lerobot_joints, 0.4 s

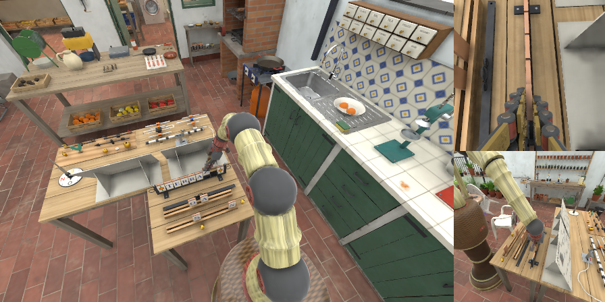R joints 14 43 39 60 36 47 -124, 697 -39 145, 5 43 -90, 99 -11 0, 7. Torso joints 414. Base. Camera 51 154 1101, 57 -30 -77, -46 -89 0
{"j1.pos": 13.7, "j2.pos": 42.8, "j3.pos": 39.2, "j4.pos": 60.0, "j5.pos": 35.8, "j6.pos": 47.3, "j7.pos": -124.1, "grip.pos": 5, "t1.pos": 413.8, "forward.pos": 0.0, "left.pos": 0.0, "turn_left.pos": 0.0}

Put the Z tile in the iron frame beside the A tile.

{"j1.pos": 13.6, "j2.pos": 46.4, "j3.pos": 39.6, "j4.pos": 57.7, "j5.pos": 36.8, "j6.pos": 45.8, "j7.pos": -125.5, "grip.pos": 0, "t1.pos": 413.8, "forward.pos": 0.0, "left.pos": -0.1, "turn_left.pos": 0.0}
